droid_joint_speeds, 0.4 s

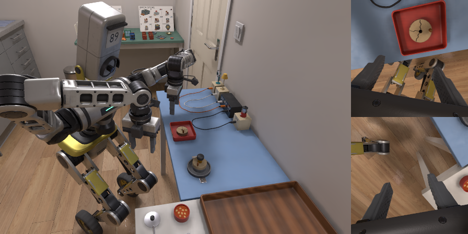R joints 149 25 -124 108 -40 77 132, 351 -91 157, 0 0 -100, 95 31 0, 60. L joints 121 62 -87 131 -58 103 -88, 282 214 134, 0 0 -100, 33 -94 0, 80. Torso joints 231. Base. Camera 718 -480 663, -43 69 -58, 84 54 3

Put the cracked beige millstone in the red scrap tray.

done
